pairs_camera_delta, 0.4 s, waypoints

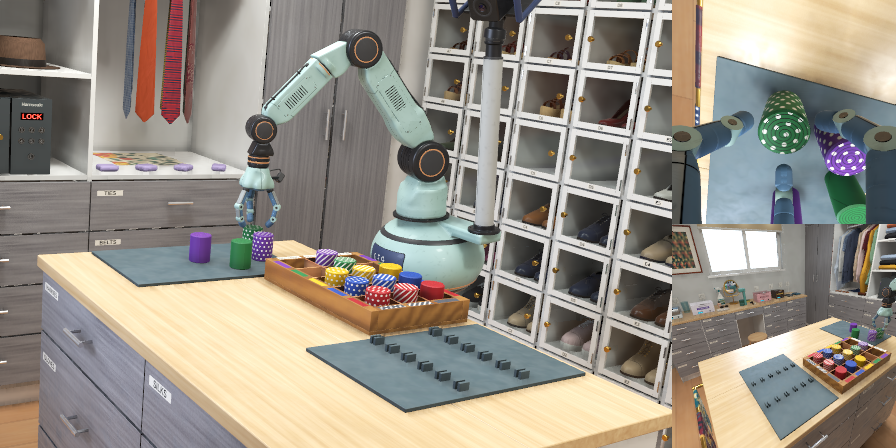R -224 -9 2423, -10 97 20, 34 22 -91, 64, tips 0 -39 147, 35 20 146, -35 20 147. Base. Camera 601, 10 -97 -20

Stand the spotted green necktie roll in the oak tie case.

position x=-2 y=+21 z=+4 grip=+1 thumb thumb_x=+0 thumb_y=+0 thumb_z=+0 index index_x=+0 index_y=+0 index_z=+0 middle middle_x=+0 middle_y=+0 middle_z=+0 | base forward=+0 left=+0 turn_left=+0.0
